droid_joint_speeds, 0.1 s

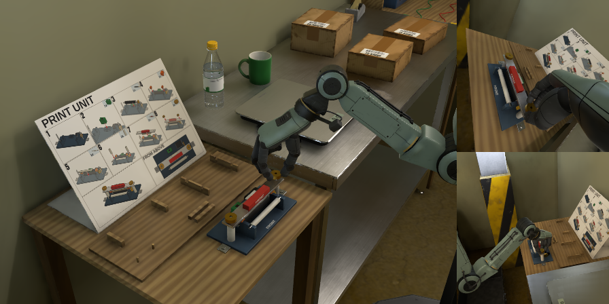R joints 30 -3 126 14 -88 -20, 485 -161 49, 1 -1 -100, 99 -12 1, 19, tips 19 37 148, 31 74 150, 8 75 150, -13 51 68. Torso joints 718. Base. Camera 815 840 813, -17 -81 -56, -98 22 -2

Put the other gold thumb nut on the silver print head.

[-0.11, -0.04, 0.02, -0.24, 0.09, 0.33, 0.96, 0.000, 0.000, 0.000, 0.000, 0.000, 0.000, 0.000, 0.000, 0.000, 0.000, 0.000, 0.000, 0.000, 0.000, 0.000, 0.00]
